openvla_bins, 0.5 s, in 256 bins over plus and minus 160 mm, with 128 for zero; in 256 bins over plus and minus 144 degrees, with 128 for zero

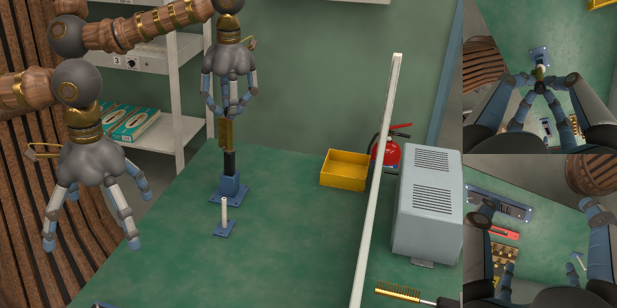R -257 125 935, 1 86 50, 70 -36 61, 195, tips 0 -110 179, 109 0 179, 0 109 179, -109 0 179. L -6 -118 1231, 0 86 50, 98 -9 15, 28, tips 0 23 179, 25 0 180, 0 -24 179, -24 0 179. Camera 1550, -1 -86 -50

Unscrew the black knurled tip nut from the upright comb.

128 128 128 128 128 128 255 128 128 128 128 128 128 128 128 128 128 128 128 129 128 128 128 110 118 9 128 123 126 121 128 125 128 134 126 135 128 126
